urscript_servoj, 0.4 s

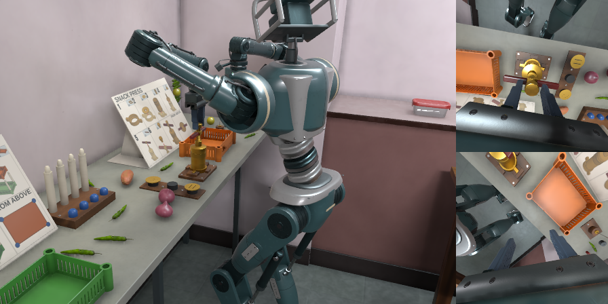R joints 102 37 -79 124 109 -100 11, 321 -103 245, 0 0 -100, 98 -18 0, 70. L joints 127 37 -116 128 113 -71 98, 322 117 191, -1 -1 -100, -29 96 -1, 36. Torso joints 384. Base. Camera -665 1158 642, 59 -72 -36, -77 -64 3
servoj([1.7800, 0.6380, -1.3719, 2.1708, 1.8963, -1.7379, 0.1901]) # right
rq_move(92) # right
servoj([2.2152, 0.6412, -2.0198, 2.2410, 1.9754, -1.2389, 1.7041]) # left
rq_move(170) # left
set_torso([0.384])
set_base([0.000, 0.000, 0.0000])

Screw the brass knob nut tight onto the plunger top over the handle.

servoj([1.7789, 0.6382, -1.3726, 2.1710, 1.8951, -1.7373, 0.1897]) # right
servoj([2.2894, 0.6082, -2.0990, 2.2418, 2.0138, -1.1752, 2.3491]) # left
rq_move(219) # left
set_base([0.000, 0.000, -0.0001])
